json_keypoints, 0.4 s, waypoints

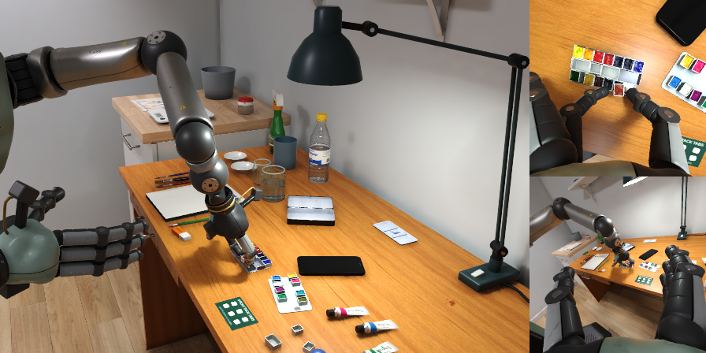R 568 -179 1057, 17 98 -7, 96 -18 -23, 126, tips 0 -75 145, 23 74 147, 0 74 147, -23 74 147. L 625 229 783, 17 34 -93, 82 -57 -5, 25, tips 0 22 145, 23 -102 129, 0 -20 147, -23 -103 129. Camera 983 -681 1375, -30 87 -38, 94 33 1
{"right": {"points": [547.9, -296.6, 1065.8, 497.8, -165.6, 1074.3, 637.7, -191.5, 1040.7], "thumb": [0.0, -75.3, 145.1], "index": [23.0, 73.6, 146.7], "middle": [0.0, 73.6, 146.7], "ring": [-23.0, 73.6, 146.7]}, "left": {"points": [604.4, 188.4, 893.7, 643.3, 216.3, 781.5, 606.6, 241.5, 783.9], "thumb": [0.0, 22.0, 144.8], "index": [23.0, -102.4, 129.4], "middle": [0.0, -20.3, 146.6], "ring": [-23.0, -102.8, 129.0]}}

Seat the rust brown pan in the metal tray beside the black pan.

{"right": {"points": [547.9, -296.6, 1065.8, 497.9, -165.6, 1074.1, 637.7, -191.6, 1040.5]}, "left": {"points": [606.2, 186.3, 891.1, 644.8, 214.7, 778.8, 607.3, 239.7, 781.3], "thumb": [0.0, 22.2, 144.8], "index": [23.0, -102.3, 129.6], "middle": [0.0, -20.3, 146.5], "ring": [-23.0, -102.8, 129.2]}}
